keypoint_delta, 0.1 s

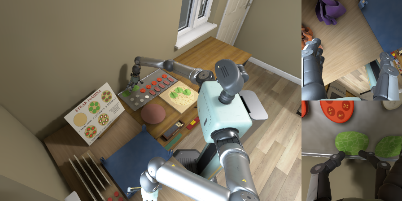R -150 1171 1177, -15 98 12, -59 1 -81, 29, tips 0 -24 145, 23 102 129, 0 23 146, -23 102 129. L 3 921 175, 0 100 0, -3 0 100, 126, tips 0 76 145, 23 -74 147, 0 -74 147, -23 -74 147. Base. Camera 1216, 1 77 64, 100 -1 0

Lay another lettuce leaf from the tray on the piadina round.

R500508500502500503497501496t500500500i500500500m500500500r500500500 L500500500 B500500500
